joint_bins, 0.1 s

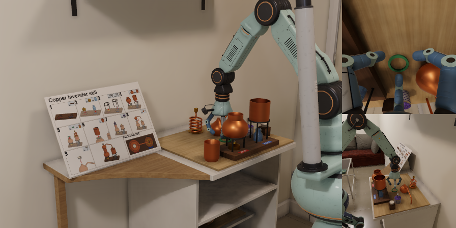R joints -1 27 110 0 34 41, 444 10 42, 0 0 -100, 77 -64 0, 57, tips 0 -37 138, 32 18 138, -32 18 138. Torso joints 256. Base. Camera -761 1359 640, 72 -64 -27, -66 -75 0

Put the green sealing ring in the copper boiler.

131 127 130 129 127 125 94 128 126 126 131 129 126 125 130 126 128 128 128 128
